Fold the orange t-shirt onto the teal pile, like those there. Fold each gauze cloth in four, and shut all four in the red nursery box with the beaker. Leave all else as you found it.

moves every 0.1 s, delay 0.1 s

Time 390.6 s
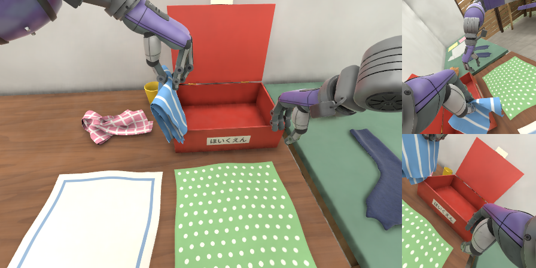C546 R547577326500600500472500596029t515525624i521569625m504569625r487570622e618521263 L485550334500600500401500487001t515466624i520451625m505450625r487453622e412519282 E494546

hold
hold
hold
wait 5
B499499495
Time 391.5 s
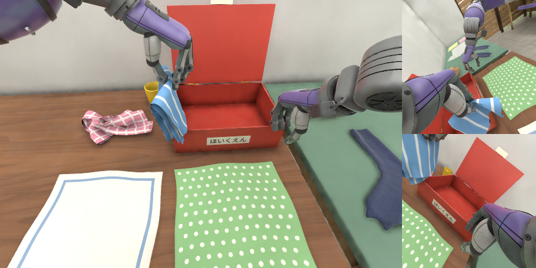C546 R547577326500600500472500596029t515525624i521569625m504569625r487570622e618521263 L485550334500600500401500487001t515466624i520451625m505450625r487453622e412519282 E494546

B498497481
B497494462
B496492445
B495490436
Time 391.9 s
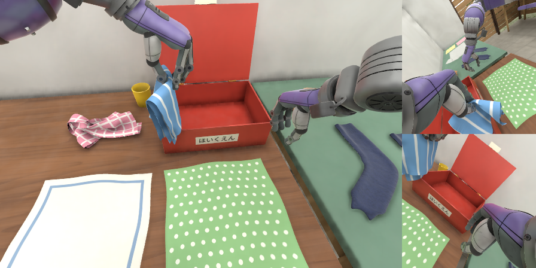C546 R547577326500600500472500596029t515525624i521569625m504569625r487570622e618521263 L485550334500600500401500487001t515466624i520451625m505450625r487453622e412519282 E494546

B494490435
B495491441
B496493453
B498495470
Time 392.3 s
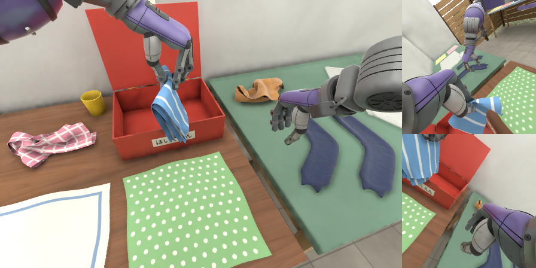C546 R546577327500600500472500596029t515525624i521569625m504569625r487570622e616521266 L485550334500600500401500487001t515466624i520451625m505450625r487453622e410519281 E494546

hold
hold
hold
hold
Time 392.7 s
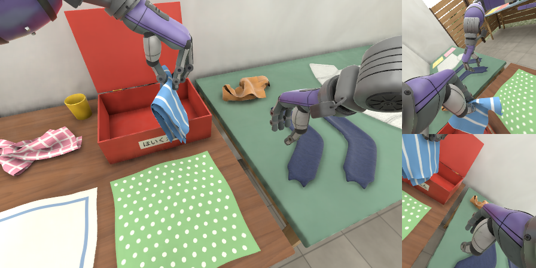C546 R546577326500600500472500596029t515525624i521569625m504569625r487570622e618521263 L485550334500600500401500487001t515466624i520451625m505450625r487453622e412519282 E494546

hold
hold
hold
E503500
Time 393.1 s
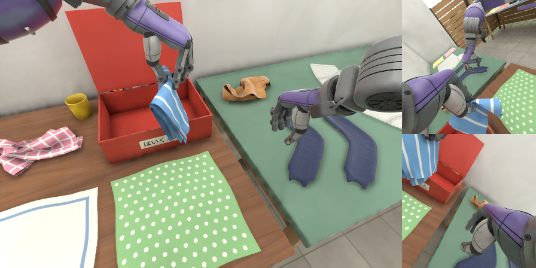C546 R547577326500600500472500596029t515525624i521569625m504569625r487570622e618521263 L485550334500600500401500487001t515466624i520451625m505450625r487453622e412519282 E494546

E519500
E539500
E549500
E539500
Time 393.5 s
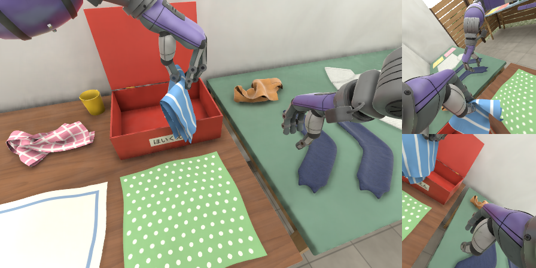C546 R555577322500600500480500598029t515525624i521569625m504569625r487570622e621521253 L495550335500600500400500496001t515466624i520451625m505450625r487453622e417519290 E499546

hold
hold
hold
hold
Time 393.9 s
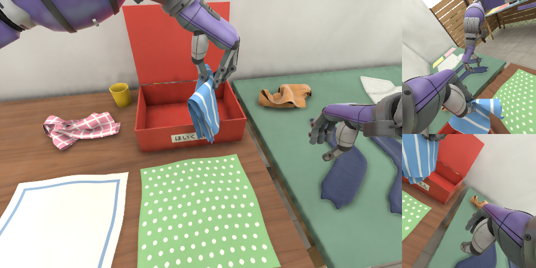C546 R564577316500600500491500600029t515525624i521569625m504569625r487570622e622521240 L506550335500600500400500507001t515466624i520451625m505450625r487453622e424519298 E506546

hold
hold
hold
hold
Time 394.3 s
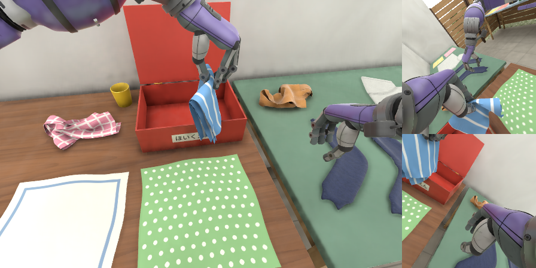C546 R565577316500600500491500600029t515525624i521569625m504569625r487570622e622521240 L506550335500600500400500507001t515466624i520451625m505450625r487453622e424519299 E506546

hold
L497500502500499500500
L493500504
L487500507500498500500
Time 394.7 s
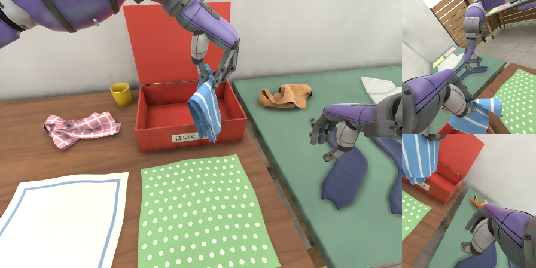C546 R565577316500600500491500600029t515525624i521569625m504569625r487570622e622521240 L505550335500600500400500506001t515466624i520451625m505450625r487453622e424519299 E506546

L483501510500497500500
L481501511500496500500
L481501511500496500500
L481500511500496500500
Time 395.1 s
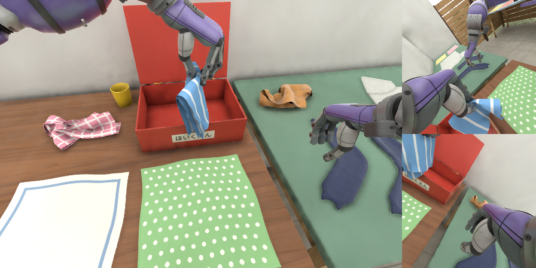C546 R565577316500600500491500600029t515525624i521569625m504569625r487570622e622521240 L499550338500600500400500503001t515466624i520451625m505450625r487453622e420520297 E506546

L482500511500497500500
L482500511500497500500
L482501510500497500500e492498496
L481501511500496500500
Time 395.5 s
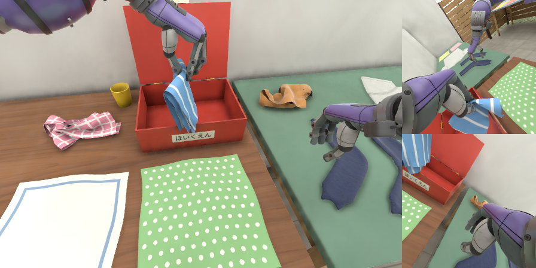C546 R565577316500600500491500600029t515525624i521569625m504569625r487570622e622521240 L491550343500600500400500497001t515466624i520451625m505450625r487453622e417521296 E506546

L481500511500496501500
L482500511500496501500
L482501511501497500500
L481501511501497500500
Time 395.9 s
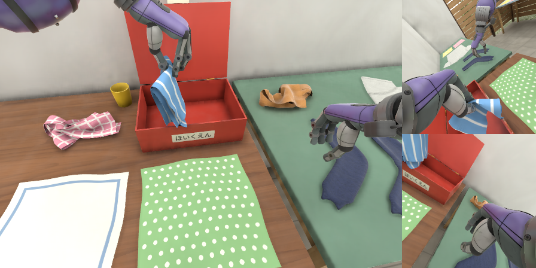C546 R565577316500600500491500600029t515525624i521569625m504569625r487570622e622521240 L484550347500600500400500492001t515466624i520451625m505450625r487453622e414520294 E506546

L481501511500496500500
L482500511500496500500
L482501511500497500500
L482500510500497500500
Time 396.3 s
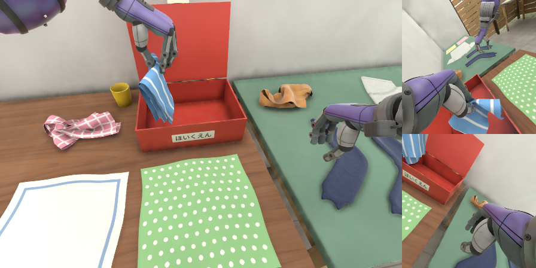C546 R565577316500600500491500600029t515525624i521569625m504569625r487570622e622521240 L476551352500600500401500487001t515466624i520451625m505450625r487453622e412521293 E506546

L482501510500497500500
L485500509500497500500
L490500506e499498499
L496500502500499501500e500496500
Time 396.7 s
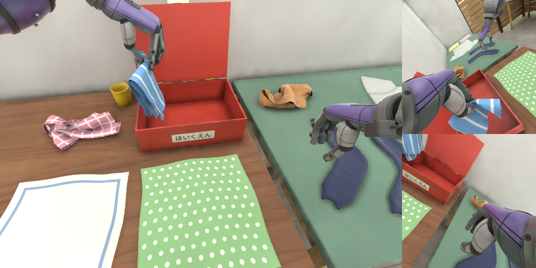C546 R565577316500600500491500600029t515525624i521569625m504569625r487570622e622521240 L468551356500600500402500482001t515466624i520451625m505450625r487453622e411522293 E506546

Le499496499
L500500500
hold
hold
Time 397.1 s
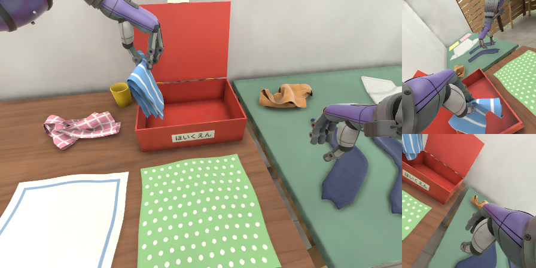C546 R565577316500600500491500600029t515525624i521569625m504569625r487570622e622521240 L467551356499600500402499482001t515466624i520451625m505450625r487453622e411520292 E506546

hold
hold
hold
hold
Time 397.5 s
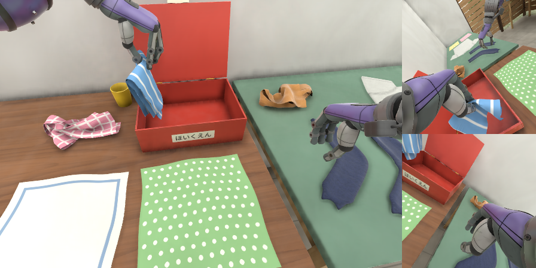C546 R565577316500600500491500600029t515525624i521569625m504569625r487570622e622521240 L467551356499600500402499482001t515466624i520451625m505450625r487453622e411520292 E506546

hold
hold
hold
hold
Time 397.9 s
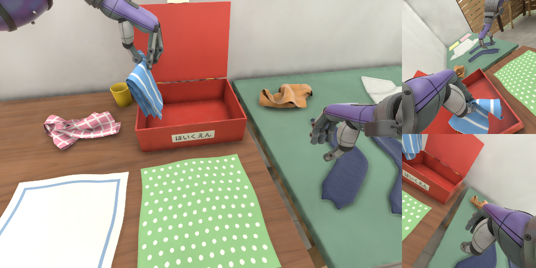C546 R565577316500600500491500600029t515525624i521569625m504569625r487570622e622521240 L467551356499600500402499482001t515466624i520451625m505450625r487453622e411520292 E506546

L500500500500500499500
hold
hold
L499502501
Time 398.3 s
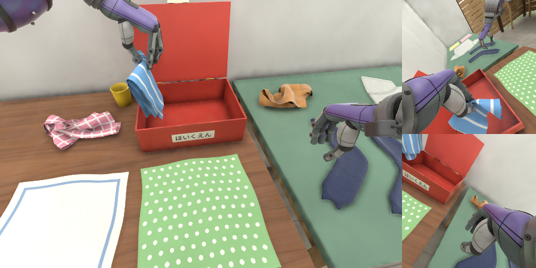C546 R565577316500600500491500600029t515525624i521569625m504569625r487570622e622521240 L468551356500600500402500482001t515466624i520451625m505450625r487453622e411521292 E506546

L498505502
L496509503
L495513504500501500500
L495515505
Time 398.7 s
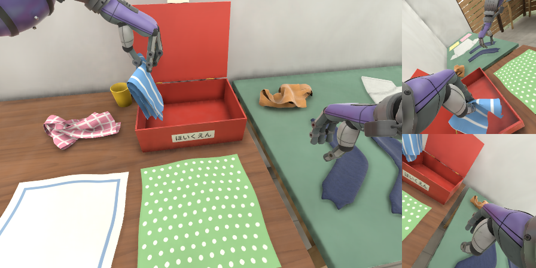C546 R565577316500600500491500600029t515525624i521569625m504569625r487570622e622521240 L466553357500600500402500482001t515466624i520451625m505450625r487453622e411522292 E506546

L496516504
L497515503
L497515502
L498516501500501501500
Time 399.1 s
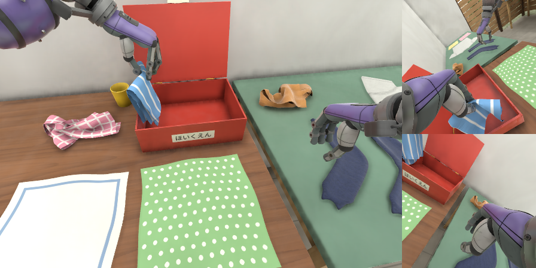C546 R565577316500600500491500600029t515525624i521569625m504569625r487570622e622521240 L465559359500600500401500483001t515466624i520451625m505450625r487453622e411525293 E506546

L499516500
L501517500500500501500
L501516500500500502500
L500516500500500503500
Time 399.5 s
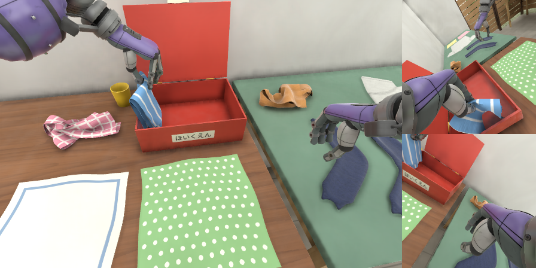C546 R565577316500600500491500600029t515525624i521569625m504569625r487570622e622521240 L465567359499600500401499483001t515466624i520451625m505450625r487453622e410528293 E506546

L501516500500500503500
L502515500499500503500
L503514500499500504500e505499503
L505513501499500505500
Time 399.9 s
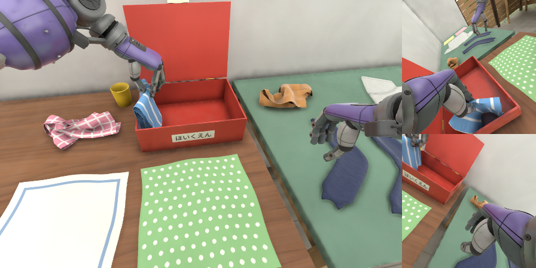C546 R565577316500600500491500600029t515525624i521569625m504569625r487570622e622521240 L465573359494600499402494484001t515466624i520451625m505450625r487453622e411530293 E506546

L507511501500500505500
L509512502500500505500
L509512502499500505500
L509511502499500505500
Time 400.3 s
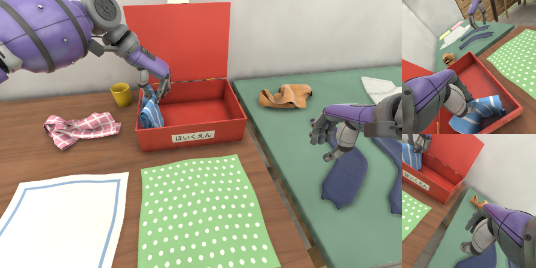C546 R565578316500600500491500600029t515525624i521569625m504569625r487570622e622521240 L468579360487599498402487484001t515466624i520451625m505450625r487453622e414530295 E506546

L510510501499500505500
L510510502500500505500
L510510502500500504500
L510510502499500504500
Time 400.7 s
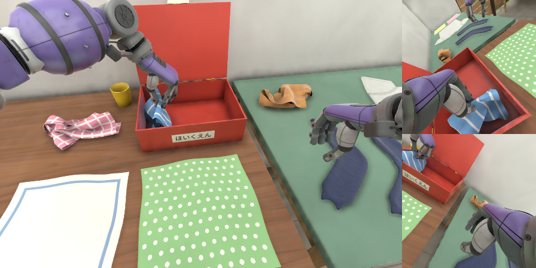C546 R565578316500600500491500600029t515525624i521569625m504569625r487570622e622521240 L471583360480598497403480484001t515466624i520451625m505450625r487453622e420531298 E506546

L511510501499500505500
L511509502499500505500
L511509502500500505500
L511510502500500505500
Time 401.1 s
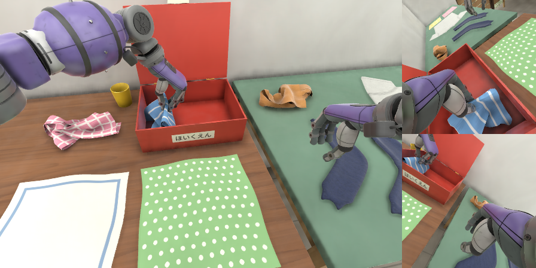C546 R565577316500600500491500600029t515525624i521569625m504569625r487570622e622521240 L475587361474596495405473484001t515466624i520451625m505450625r487453622e426532300 E506546

L512510502500500505500
L511509502499500505500
L512509501499500505500
L511509502499500505500
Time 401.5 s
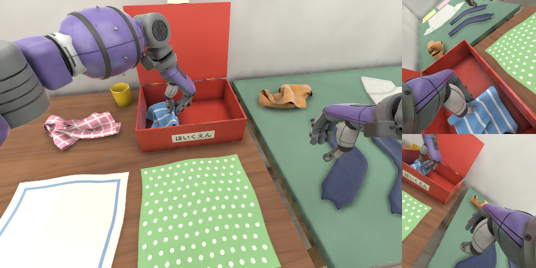C546 R565578316500600500491500600029t515525624i521569625m504569625r487570622e622521240 L480591362467594494407466485001t515466624i520451625m505450625r487453622e433533302 E506546

L511509502500500505500
L510509502500500505500
L510509502500500504500
L510510502499500504500
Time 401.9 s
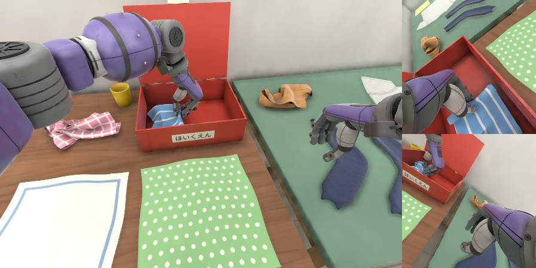C546 R565578316500600500491500600029t515525624i521569625m504569625r487570622e622521240 L483594362461592494409460485001t515466624i520451625m505450625r487453622e441534304 E506546

L510510501499500504500
L510509501500500504500
L509507501500500503500
L509507502500500502500
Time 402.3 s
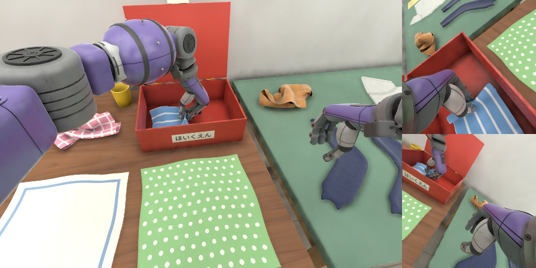C546 R565578316500600500491500600029t515525624i521569625m504569625r487570622e622521240 L488598363455589493412455485001t515466624i520451625m505450625r487453622e449535304 E506546

L508506502
L507505501500500501500
L506503501
L503502501
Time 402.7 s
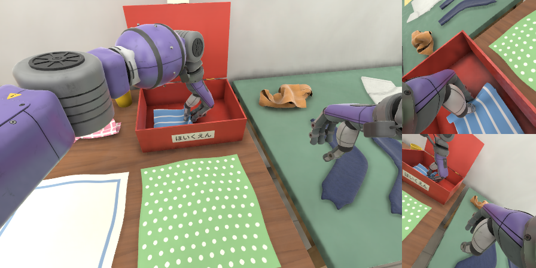C546 R565578316500600500491500600029t515525624i521569625m504569625r487570622e622521240 L491600364454588492413453485001t515466624i520451625m505450625r487453622e455537304 E506546

hold
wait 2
Lt501486496i500506498m500503499r500499500
Lt501496499i501494501m499493501r499491501
L500499500500500499500t500510500i501481501m499480501r499479502
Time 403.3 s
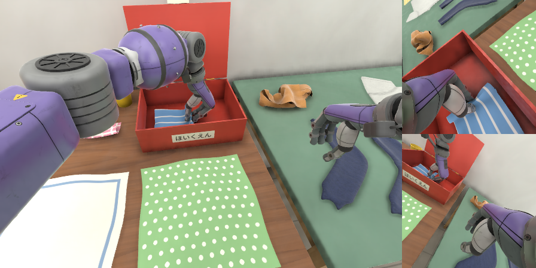C546 R565578316500600500491500600029t515525624i521569625m504569625r487570622e622521240 L491601364454588492413453485001t515466624i520451625m505450625r487453622e457537304 E506546

Lt500517500i500476501m500476500r500471501
L501498500500500499500t500518500i500477498r500479500
L501498500500500498500t500510500i500487498m500490499r501490498
L501498500r501497498
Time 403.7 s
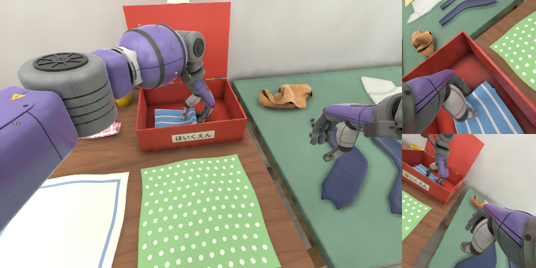C546 R565578316500600500491500600029t515525624i521569625m504569625r487570622e622521240 L492600364455589492412454485036t515479624i521429626m504428626r487426623e457537304 E506546

L501499500500500498500m500498500
L503499500500500498500
L502499501501500497500
L502499501501500497500
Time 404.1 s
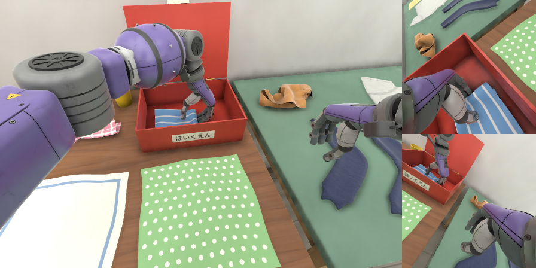C546 R565578316500600500491500600029t515525624i521569625m504569625r487570622e622521240 L492600364457590493411457485044t515483624i521424625m504424625r488423622e455537304 E506546

L501499500501500497500
L502500500500500497500
L503500500500500496500
L505500501500500495500
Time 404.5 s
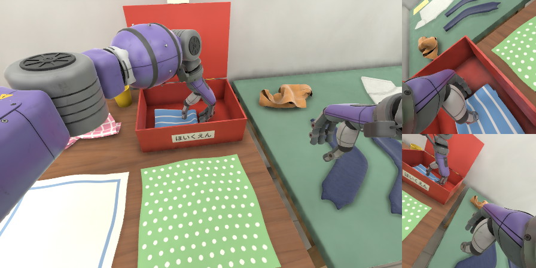C546 R565577316500600500491500600029t515525624i521569625m504569625r487570622e622521240 L493599364461592494409461485044t515483624i521424625m504423625r488423621e453537304 E506546

L506500501501500495500e496498500
L507500502501500495500
L507500502501500494500
L508501501501500494500
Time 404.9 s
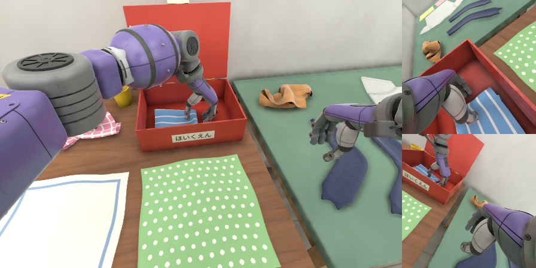C546 R565578316500600500491500600029t515525624i521569625m504569625r487570622e622521240 L496600365468594495407467484044t515483624i521424625m504423625r488423621e452537304 E506546

L507501501501500494500
L508500501501500493500
L506499501501500493500
L504497501501500493500
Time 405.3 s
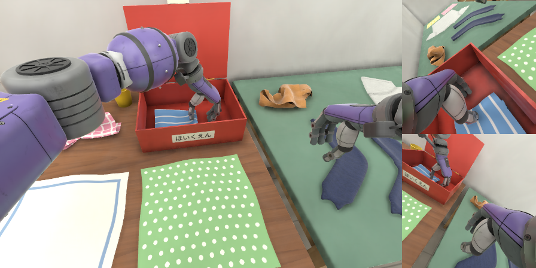C546 R565578316500600500491500600029t515525624i521569625m504569625r487570622e622521240 L499600365477597496404476484044t515483624i521424625m504423625r488423621e450539304 E506546

L503494501501500493500
L503490500501500493500
L503487500501500494500
L501486500501500495500
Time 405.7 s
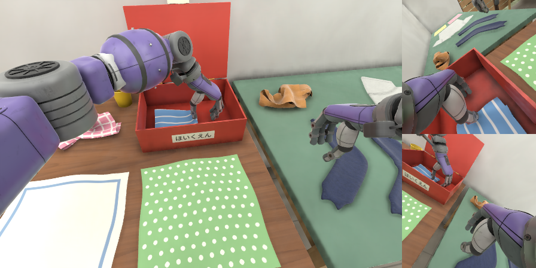C546 R565578316500600500491500600029t515525624i521569625m504569625r487570622e622521240 L502598366486599498402486484044t515483624i521424625m504423625r488423621e447540304 E506546

L500486500501500495500
L499486500501500496500
L499486500500500496500
L499485500500500497500
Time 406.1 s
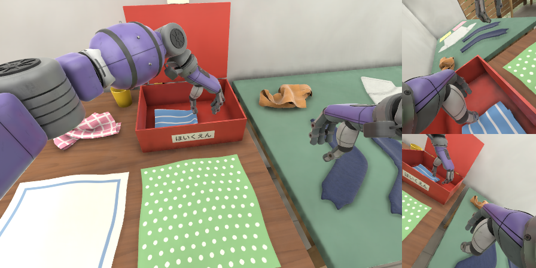C546 R565578316500600500491500600029t515525624i521569625m504569625r487570622e622521240 L502592366493600499402493484044t515483624i521424625m504423625r488423621e442539303 E506546

L498485500500500497500
L498484500501500497500
L498484500
L497483500500500498500
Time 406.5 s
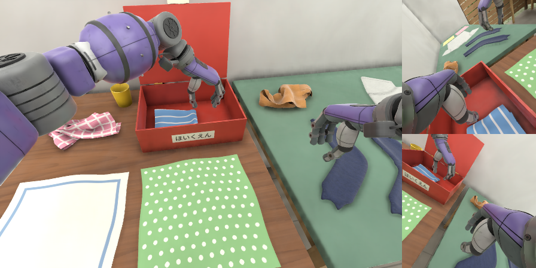C546 R565578316500600500491500600029t515525624i521569625m504569625r487570622e622521240 L502586366497600499401497483044t515483624i521424625m504423625r488423621e439537303 E506546

L497483499e495490500
L497486499500500499500e495491500
L498490499e496492500
L499495500e499497500
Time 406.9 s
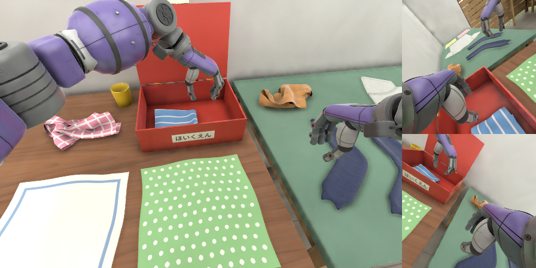C546 R565578316500600500491500600029t515525624i521569625m504569625r487570622e622521240 L500579366500600500401500484044t515483624i521424625m504423625r488423621e437533303 E506546

hold
hold
hold
R496499503t500497500i500503500m500503500r500503500 L499497498500499500500t500497500i500502501m500503500r500503500
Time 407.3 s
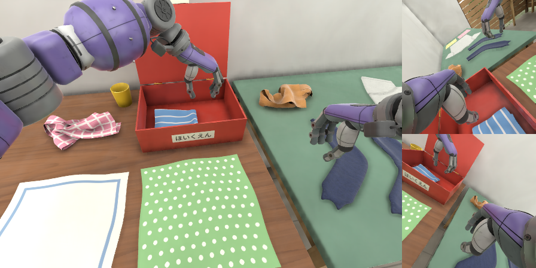C546 R565577316500600500491500600029t515525624i521569625m504569625r487570622e622521240 L500577366500600500401500483044t515483624i521424625m504423625r488423621e437532303 E506546

R491498506500499500500 L497494496500498500500i500500501m500501500r500504500
R484496511 L495490495500496500500t500493499i500503500m500502500
R479495514500498500500 L494487493500494500500t500499500i500501500
R478494515 L493485492500493500500t500496499i500504499m500502499
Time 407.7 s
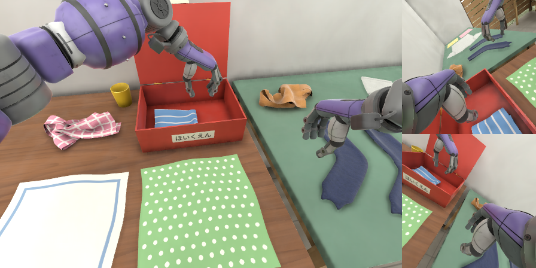C546 R561577318500600500490500600034t515522624i521572625m504572625r487572622e621520244 L499575364500600500402500481040t515480624i521425626m504425625r488426621e434531302 E506546

R479494514500498500500 L492487491500493500500t500501500i500502500m500502500
R481495513 L493489491500492500500t500497500i500502500m500501500
R483496512500499500500 L493492491500492500500t500493499i500504500m500502500
R486497510500499500500 L493496491499491500500t500501500i500499500m500501500
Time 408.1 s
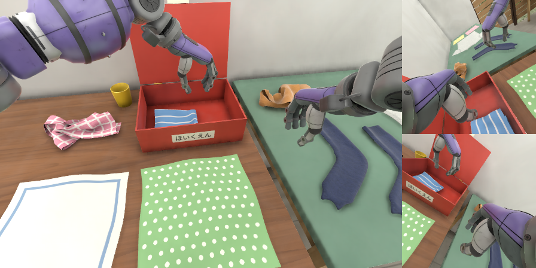C546 R551574324500600500488500599035t515522624i521572625m504572625r487572622e616517254 L496569360499600500405500469034t515477624i521428625m504427625r488427621e426528300 E506546

R488498509 L493499492499491499500i500499500
R489498508500499500500e491494512 L493500491500490499500t500505501
R489498508e492495511 L493500490500490500500
R489498508e493496510 L493500490500490500500
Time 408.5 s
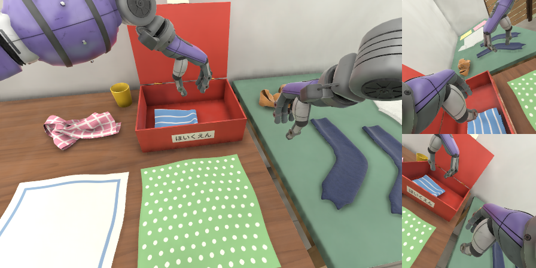C546 R546573328500600499486501599035t515522624i521572625m504572625r487572622e612515260 L493569356500600500410500456035t515478624i521428625m504428625r488427621e419527297 E506546

R489499508500499500500e493498510 L493500491500489500500
R489499508e492496510 L492501491500489500500e486492492
R490499507501499500500 L492500491500489500500
R491498507 L493500491500488500500
